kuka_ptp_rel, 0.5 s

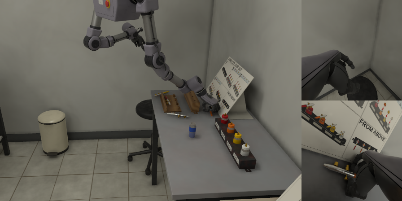R joints 1 6 52 -44 -37 87, 407 -406 -3, 3 -2 -100, 58 -81 3, 13, tips 15 26 108, 23 67 109, 5 43 74, -11 40 66, -27 38 59. L joints -23 1 124 -14 -58 63, 388 300 253, 36 -30 -88, -64 -77 0, 28, tips 15 -17 125, 23 -76 126, 5 -43 74, -11 -40 66, -27 -38 59. Torso joints 718. Base. Camera -854 -1513 826, 53 74 -42, 81 -58 1

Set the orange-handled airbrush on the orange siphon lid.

R: PTP_REL {A1 -0.01, A2 -0.01, A3 0.05, A4 0.04, A5 -0.03, A6 -0.05}
R: GRIP(4.3)
R: SET_thumb({thumb_x 0.0, thumb_y 4.1, thumb_z 0.2})
R: SET_index({index_x -1.5, index_y -8.8, index_z -0.5})
L: GRIP(27.8)
